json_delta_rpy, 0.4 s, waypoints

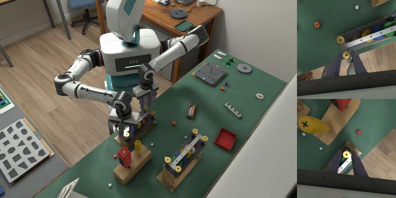R 511 -111 114, 0 0 -100, -43 -90 0, 35. L 361 21 114, 0 0 -100, 35 -94 0, 35. Base. Camera 1072 -153 1029, -63 17 -76, 24 97 2

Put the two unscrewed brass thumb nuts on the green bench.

{"right": {"position": {"x": 0.2, "y": -0.3, "z": 0.0}, "rotation": {"roll": 0.1, "pitch": -0.1, "yaw": -53.0}}, "left": {"position": {"x": 0.0, "y": 0.0, "z": 0.4}, "rotation": {"roll": 0.1, "pitch": 0.0, "yaw": -52.8}}, "base": {"forward": -0.1, "left": -0.1, "turn_left": 0.0}}
